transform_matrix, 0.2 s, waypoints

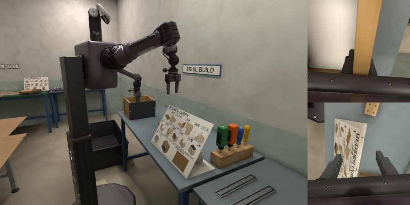R 445 -293 365, 0 0 -100, 100 -1 0, 70. L 616 403 130, 1 6 -100, 27 96 6, 16. Base. Camera -335 -1022 556, 62 74 -24, 77 -64 0
right matrix: 0.008 1.000 -0.003 0.445 1.000 -0.008 -0.002 -0.293 -0.002 -0.003 -1.000 0.365; gripper: 0.070
left matrix: -0.963 0.268 0.011 0.616 0.268 0.962 0.058 0.403 0.005 0.059 -0.998 0.130; gripper: 0.016
base: 0.000 0.000 0.000

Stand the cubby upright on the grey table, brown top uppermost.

right matrix: 0.008 1.000 0.000 0.443 1.000 -0.008 -0.008 -0.295 -0.008 0.000 -1.000 0.366; gripper: 0.069
left matrix: -0.964 0.265 0.000 0.612 0.265 0.964 -0.004 0.399 0.000 -0.004 -1.000 0.153; gripper: 0.000
base: 0.000 0.001 0.000
